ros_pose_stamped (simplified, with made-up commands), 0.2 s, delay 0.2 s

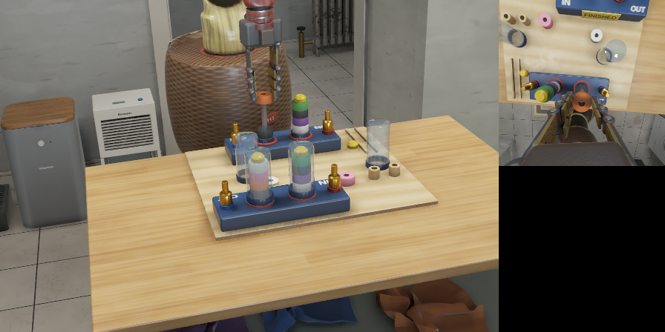R 443 -231 176, 0 -1 -100, -31 -95 1, 38. Base. Camera 1724 -1244 769, -72 54 -44, 62 78 -6
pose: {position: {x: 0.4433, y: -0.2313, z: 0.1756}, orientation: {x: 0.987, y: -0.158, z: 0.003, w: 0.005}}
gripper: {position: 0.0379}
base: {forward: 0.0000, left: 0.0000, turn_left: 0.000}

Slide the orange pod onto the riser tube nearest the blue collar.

pose: {position: {x: 0.4448, y: -0.2317, z: 0.1675}, orientation: {x: 0.987, y: -0.158, z: 0.002, w: 0.004}}
gripper: {position: 0.0353}
base: {forward: 0.0001, left: 0.0000, turn_left: 0.000}
